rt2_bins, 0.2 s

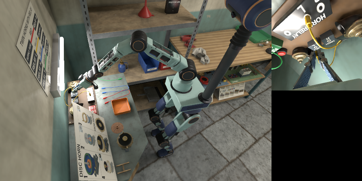R 777 -194 89, 69 -15 -71, 24 97 3, 11. Base. Camera 532 658 1017, -17 -63 -76, -98 22 4

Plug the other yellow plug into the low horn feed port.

0 127 129 123 132 124 128 255 128 128 128
